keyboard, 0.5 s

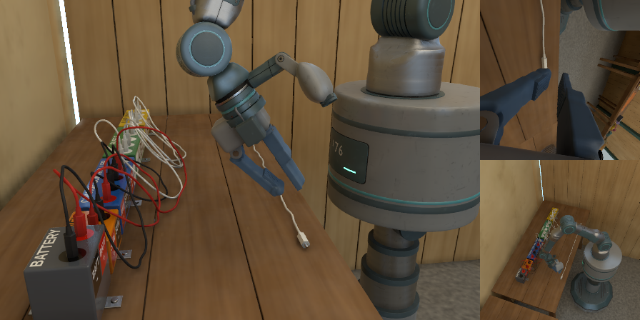R 85 265 635, 56 83 0, 82 -56 -14, 17. Base. Camera 1160, 0 34 94, 100 0 0

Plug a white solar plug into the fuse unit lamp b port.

> d9 f41 s21 i4 q17 j15
